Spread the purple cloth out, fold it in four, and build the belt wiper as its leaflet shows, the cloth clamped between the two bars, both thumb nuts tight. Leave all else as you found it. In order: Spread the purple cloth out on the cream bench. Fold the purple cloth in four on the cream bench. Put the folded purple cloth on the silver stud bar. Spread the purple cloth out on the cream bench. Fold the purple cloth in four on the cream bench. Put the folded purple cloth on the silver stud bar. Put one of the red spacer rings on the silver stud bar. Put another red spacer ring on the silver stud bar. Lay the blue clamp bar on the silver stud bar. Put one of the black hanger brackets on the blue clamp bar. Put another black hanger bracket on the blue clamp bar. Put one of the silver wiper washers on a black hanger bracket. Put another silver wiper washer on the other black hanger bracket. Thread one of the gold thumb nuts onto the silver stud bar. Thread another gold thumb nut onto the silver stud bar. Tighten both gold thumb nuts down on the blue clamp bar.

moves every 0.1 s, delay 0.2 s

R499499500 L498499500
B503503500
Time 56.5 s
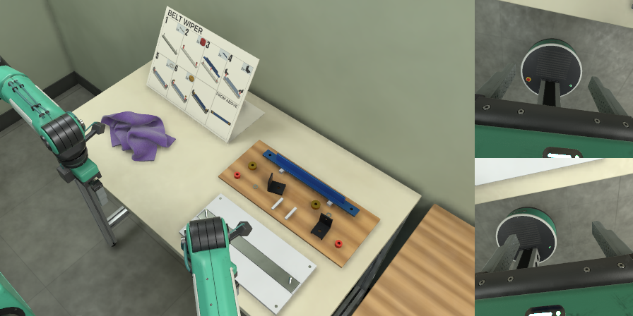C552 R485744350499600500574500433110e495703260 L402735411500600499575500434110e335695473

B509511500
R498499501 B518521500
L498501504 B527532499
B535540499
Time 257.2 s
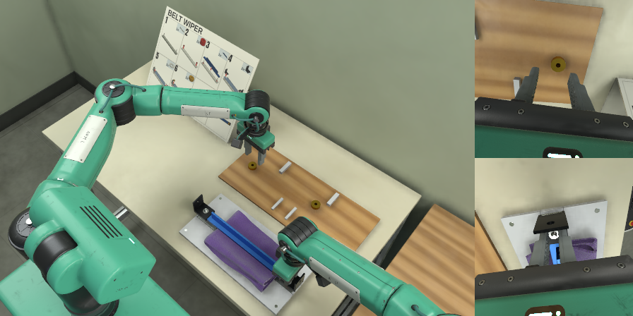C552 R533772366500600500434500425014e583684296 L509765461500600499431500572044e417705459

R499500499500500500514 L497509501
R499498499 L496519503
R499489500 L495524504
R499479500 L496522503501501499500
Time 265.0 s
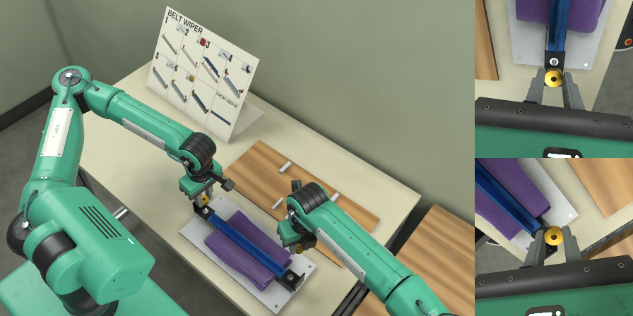C552 R535756371500600500592500540025e584689295 L474759417500600500428500431025e393696460

R494507487
hold
hold
hold
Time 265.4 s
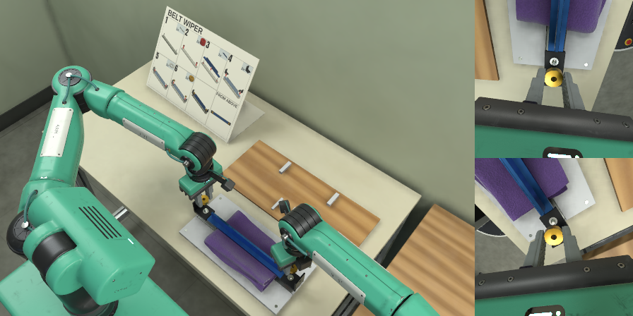C552 R533759365500600500590500543025e585690291 L474758417500600500428500431025e393696460

R499505499 L500508498
R499512499 L501517497
R500516499 L501520498
R500514500 L500516499
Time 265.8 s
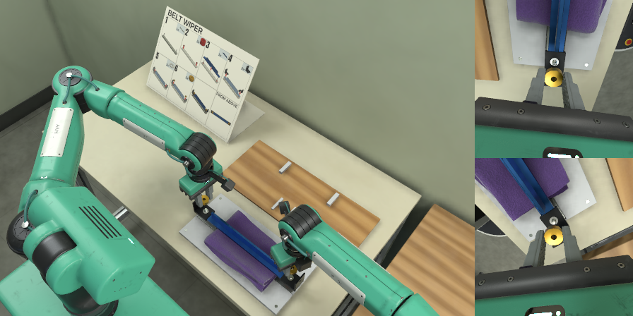C552 R533760365500600500590500543025e585692292 L474761417500600500428500431025e394698461

R499512500 L500508499
R498510499 L499502499
R499506499
hold
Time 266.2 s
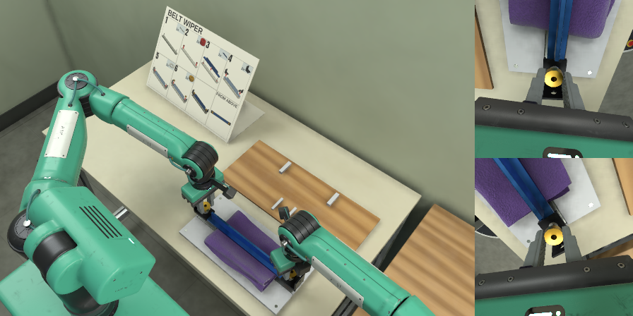C552 R533767366500600500590500543025e586695293 L475767417500600500428500431025e394700461

hold
hold
R499501498 L499501499
R499503498 L499503499
R499505499 L500505499
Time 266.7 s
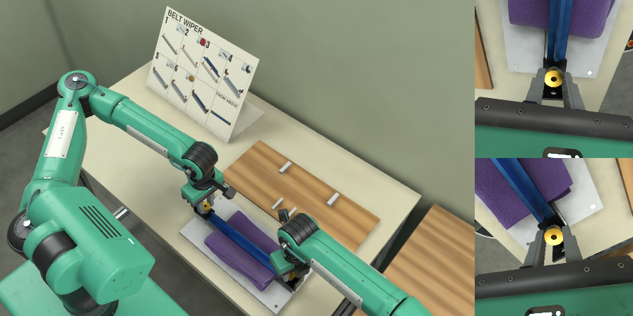C552 R533768366500600500590500543025e586695293 L475767417500600500428500431025e394700461

R499506499 L500506499
R499506499 L499507499
R499506499 L499506499
R499504499 L500503499
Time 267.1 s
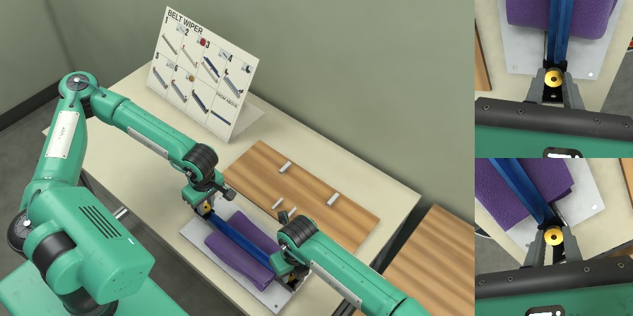C552 R533771365501600500590499543025e586697293 L475770417500600500428500431025e395702461

hold
hold
R499503499500516501500e499499502 L500502499500517500500
R499503499500534501500 L500502499500535500500
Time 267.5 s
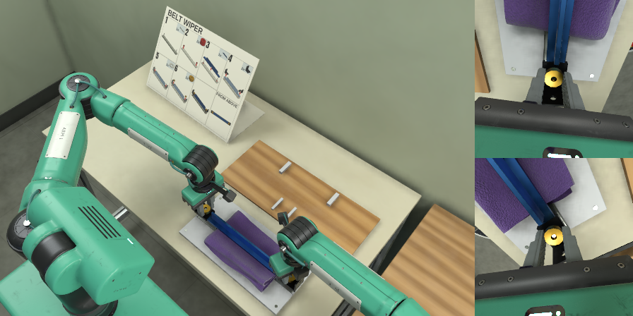C552 R533771365501600500590499543025e586697293 L475770417500600500428500431025e395702461

R499502499500548501500 L500502499500548500500e501499500
R499502499500556501500 L500502499500555500500
R499502499500559501500e500501501 L500502499500559500500
R499502499500559501500 L500502499500559500500
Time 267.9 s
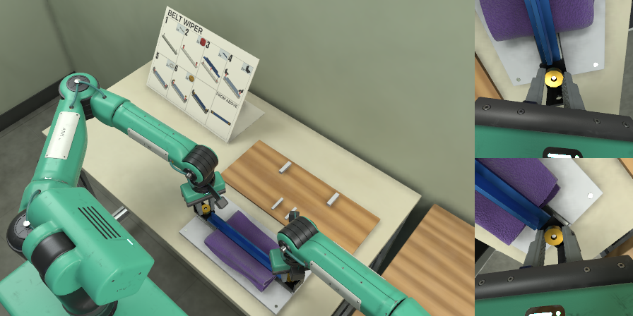C552 R533771365500600500599499483025e586697293 L474770417500600500401500485025e395702461

R499502499500559501500 L500502499500559500500
R499502499500560501500e499501502 L500502499499559500500
R499502499500560501500 L500502499499560500500
R499502499500560501500 L501502498500560500500e503501500
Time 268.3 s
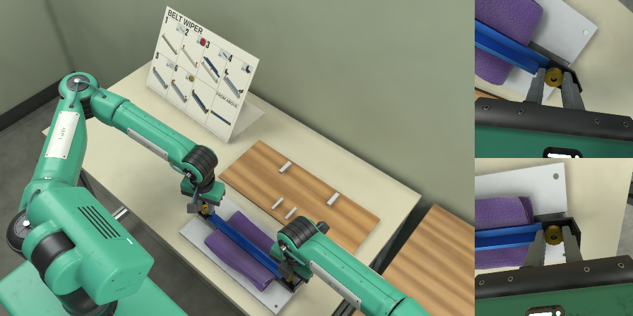C552 R533771365500600499554499416025e586696294 L474770417500600500423500563025e395702461

R499502499500560501500 L501502498500560500500
R499502499500560500500e500499500 L501501498499560500500e501499501
R499502499501559500500 L501501498499559500500
R499502499500559500500 L501501498499559500500
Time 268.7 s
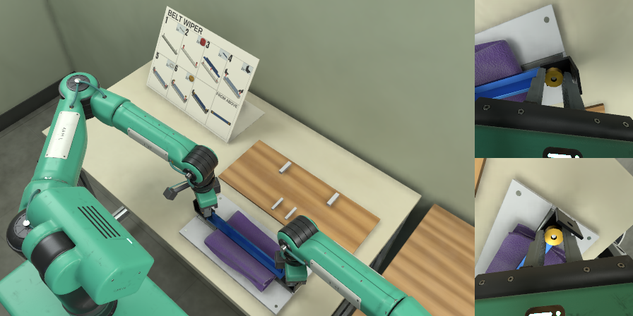C552 R533771365500600499483499402025e586696294 L474770417500600500485500599025e395702461

R499501499500559501500e500500500 L501501498499559500500e502501500
R499501499500560501500 L501501498499560500500
R499501499500560500500 L501501498499560500500
R499501499500559500500e500500501 L501501497499560500500
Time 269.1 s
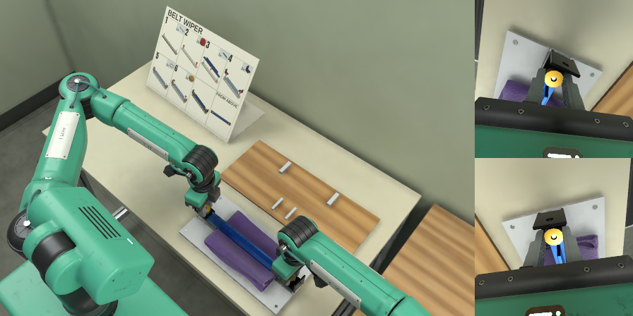C552 R533771365500600500415500447025e586695293 L474770417500600500564500577025e395702461

R499501499500559501500 L500501497499560500500e501499500
R499501499500559500500 L500501497499560500500
R499501498500560500500e500499501 L500500497500560500500
R499501499500560501500 L500500497499560500500
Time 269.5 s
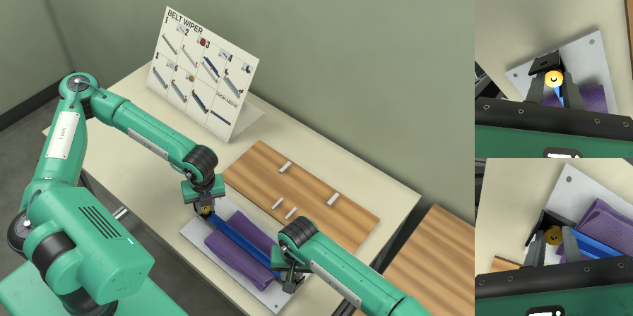C552 R533771365500600500404500528025e586695293 L474770417500600500600500503025e395702461

R499501499500560501500 L500500497499560501500
R499501499500559500500e500499501 L500500497499559501500e503501501
R499500499500560500500 L500500498499559500500
R499500499500559500500 L500500498499559500500
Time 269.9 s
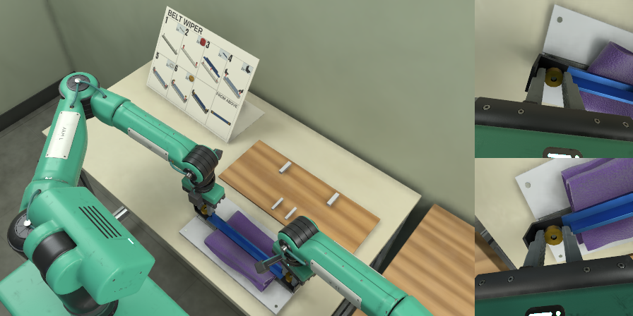C552 R533771365500600499467501594025e586695293 L475770417500600500561500421025e395702461

R499500499500552500500e500500500 L500500498499553500500e501500501
R499500499500542500500 L500500498499543500500
R499500499500525500500 L500500498500526500500
R499500499500510500510 L500500498500510500510
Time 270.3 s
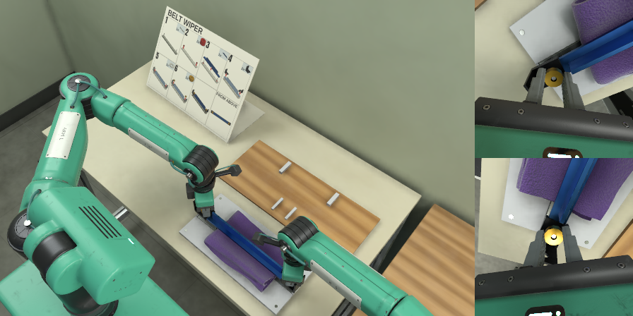C552 R533771365500600500533500594025e585694294 L475770417500600500499500400025e395702461

R499500499500502500508 L500500498499502500508
hold
hold
hold
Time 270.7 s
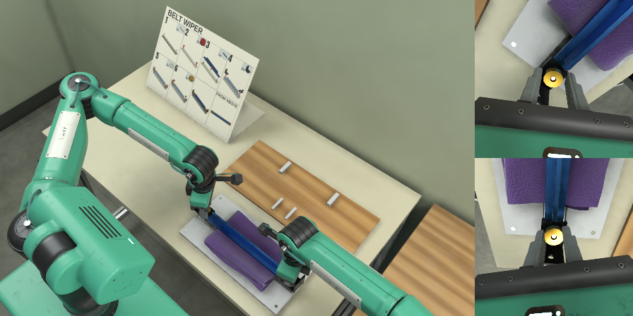C552 R533771365500600500547500588025e586694294 L475771417500600499483499401033e395702461

hold
R499497499500497500500 L499497500501499500500
R500485499500484500500 L499485500501497500500
R500473500501470500500e498488496 L499473499500493500500
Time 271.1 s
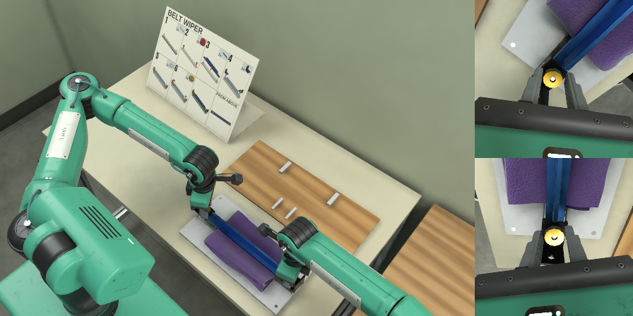C552 R533771365500600499547501588033e586694294 L475770417500600499483499401033e395702461

R500474499501463500500e498487495 L499474499500483500500
R499483499500460500500 L499484499500473500500
R499493499500453500500 L500492500500459500500e501494499
R500498500500446500500 L500497500500448500500e502495499
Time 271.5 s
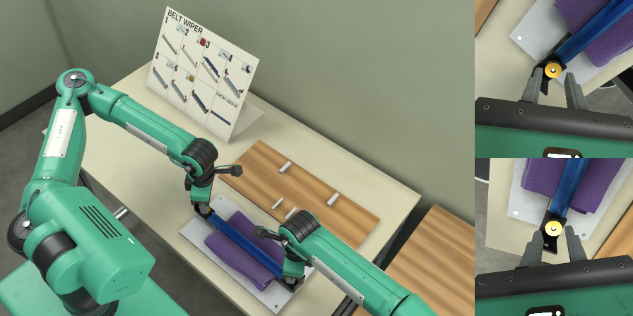C552 R533763365500600500507500600033e585690292 L474762417500600500501500400033e394698461

R500499499500441500500 L500499499500442500500
R500499499500441499500 L499500499500441500500e500497500
R499500499501441499500 L499500499500441500500
R499500500501441500500 L499499499500441500500
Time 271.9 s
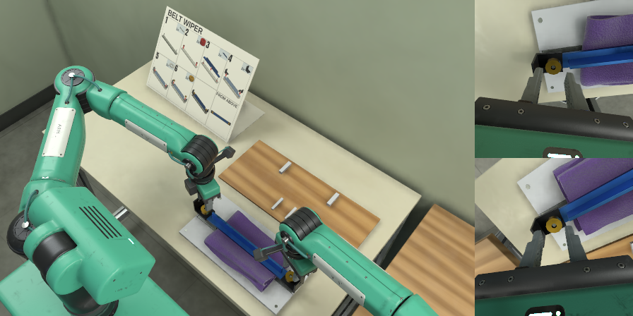C552 R533762365499600499434500575033e585692291 L475761417500600500568500427033e394696460

R499499500500441500500e500504500 L499499499500441500500e502497500
R500499499500441500500 L499499500501441500500
R499499499500441500500 L499500500501441500500e502495499
R499500499500441500500 L499499499500441499500
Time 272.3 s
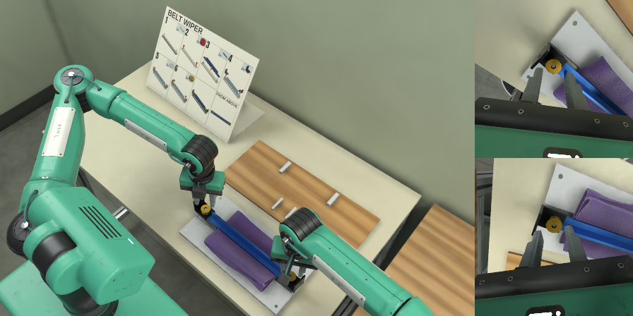C552 R533762365500600500400500501033e586694291 L475761417500600499600500502033e394694460

R499499500501441500500e500502501 L500499499500441499500
R499499499501440500500 L499500499500441500500
R499499499500441499500 L499500499500441500500e502496499
R500500499500441499500 L499499499500441500500
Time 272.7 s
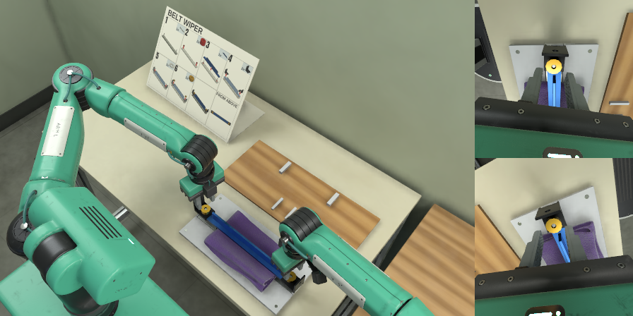C552 R533762365499600500433500425033e586695291 L475761417500600500564500577033e394693460

R500500500500441500500 L500499499501441500500e503494499
R499499499500441500500 L500499499501441500500
R499499499500441500500e500501501 L500499499501441500500e503495499
R499499499500440500500 L499499500500441500500
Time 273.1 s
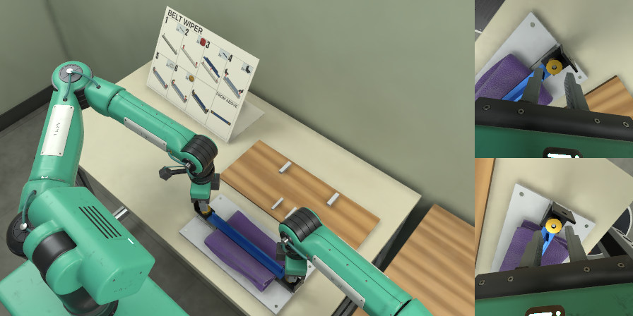C552 R533762365500600500522500402033e586697291 L475761417500600500475500597033e395691460

R499499500500440500500 L499499500500440500500e501495499
R500499500501441500500 L499499500500441500500
R500500499501441500500 L499499499501441500500
R499501499500443499500e500502501 L499501499501442500500e502495499
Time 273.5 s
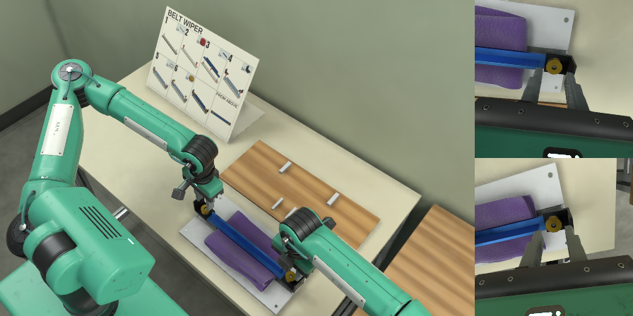C552 R533762365500600500583500444033e586698291 L475761417500600499416500554033e395689459

R499504499500453499500 L500504499501448500500
R499510499500465500500 L499510499500456500500
R499520499500479500500 L499520499500461500500
R499526500500488500500 L499527499500465499500e505509502
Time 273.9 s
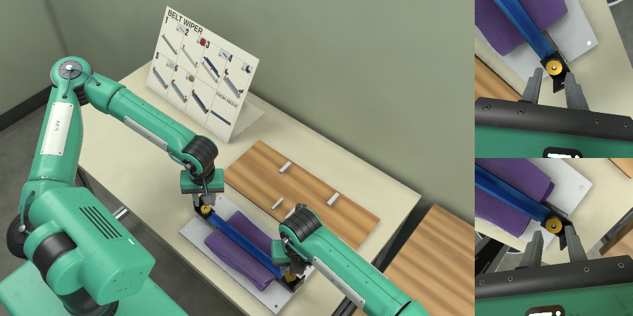C552 R533763365500600500599500514033e587700291 L475762417500600500402500479033e395688459

R499520500 L499520499500477500500e504507502
R499507499500499500467 L499507499500491500467
hold
R499498499
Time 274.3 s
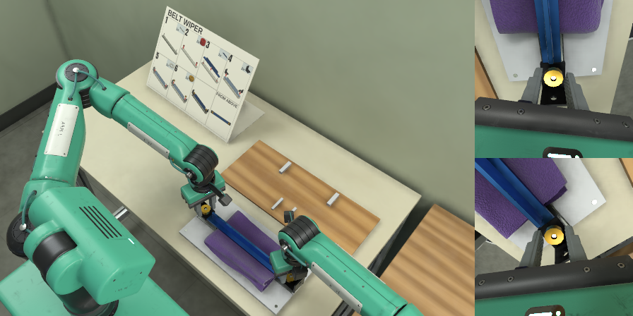C552 R533772365499600499596501529031e587704292 L475771417500600500419499442030e397691459

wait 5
R499497499
hold
hold
R499497499500517500500 L499499499500518500500
R499497499500536500500e499498502 L499499499500537500500
R499497499500551500500 L499499499500551500500
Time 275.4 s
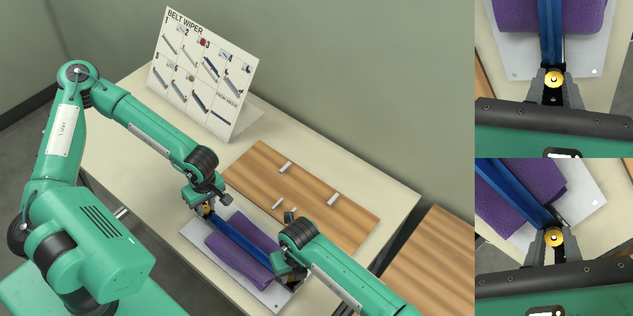C552 R533772365499600499596501527025e587704292 L475771417500600500417500444025e397691460

R499497499500558500500 L500499499500558500500e501502501
R499497499500561500500 L500499499500561500500
R499497499500562500500 L500499499499561500500e501501500
R499498499500562500500e499499502 L499499498499562500500
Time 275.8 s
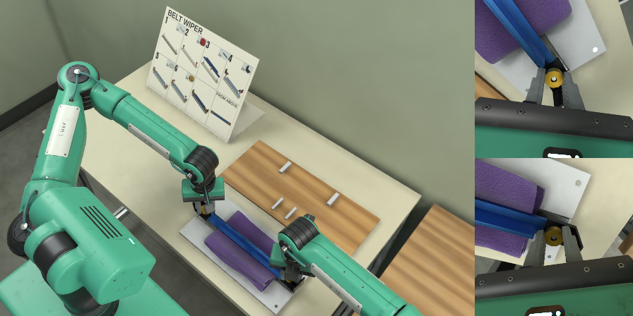C552 R533772365500600499590500456025e587704292 L475771417500600500401500515025e397692460

R499498499500562500500 L499499498499562500500
R499497499500563500500 L499499498499562500500e500503501
R499497499500563500500 L500499498499562500500
R499497499500563500500 L500499498499563500500
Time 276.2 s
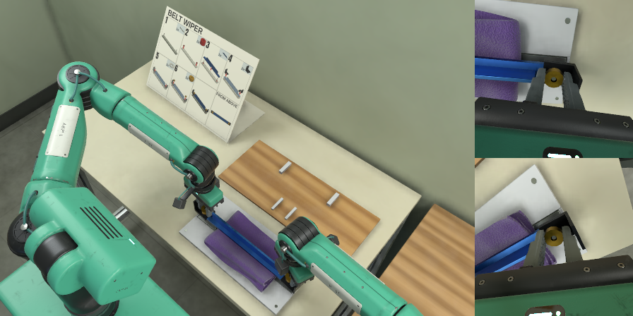C552 R533772365500600499512499401025e587704292 L475771417500600500457500590025e396693460

R498498499500562500500e500501500 L500499498499563500500e501501500
R498498500500562500500 L500499498499563500500
R498497500500562500500e501499500 L500499498499562500500
R498497500500562501500 L500499498499562500500
